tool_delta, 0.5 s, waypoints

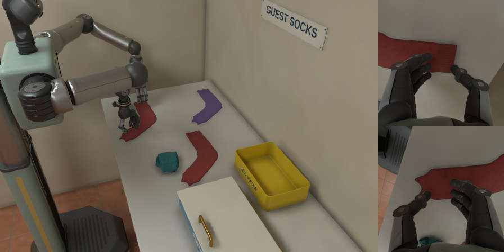R -316 970 1334, 3 100 4, 55 -5 83, 38, tips 0 -29 145, 23 27 146, 0 27 146, -23 28 147. L -294 969 1632, 2 100 -5, -37 5 93, 38, tips 0 29 145, 23 -27 146, 0 -27 147, -23 -27 146. Base. Camera 1017, 0 58 81, 100 1 0

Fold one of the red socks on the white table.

R499498530498500500501t500500500i500500500m500500500r500500500 L500501530501500500499t500500500i500500500m500500499r500500500 B500500500
